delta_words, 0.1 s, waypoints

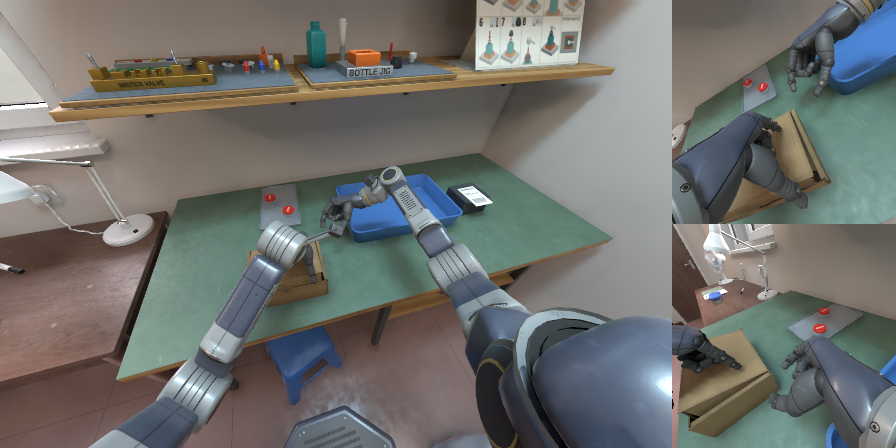R -18 506 506, -44 70 -56, -79 0 61, 26, tips 15 18 125, 15 75 126, 7 43 74, -10 40 66, -22 39 60. L -74 510 376, 18 98 1, 28 -4 -96, 72, tips 15 13 123, 15 -105 124, 6 -44 75, -10 -40 66, -22 -39 60. Base. Head -16 44. Camera 622, 0 70 72, 100 0 0

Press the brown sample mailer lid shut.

R left 1 down 1 tipaway 0 close 1t500500500i500500500m500500500l500500500 L left 16 up 11 near 48 tipaway 0 close 1t500501500i500500500m500500499r500500500l500500500 B500500500 E501500
